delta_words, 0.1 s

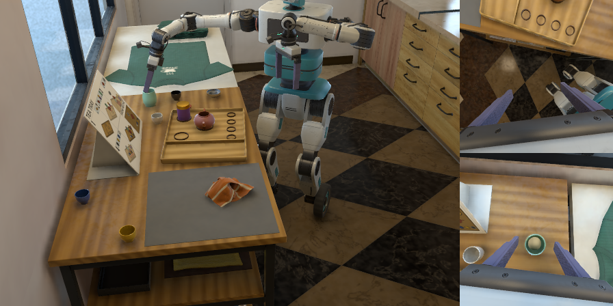R -436 945 2140, -34 94 0, -1 0 100, 94. L 221 836 1899, 0 100 0, -44 0 90, 128. Base. Camera 1872, -2 53 85, 100 3 0

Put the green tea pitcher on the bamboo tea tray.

R down 14 L right 0 B500500500
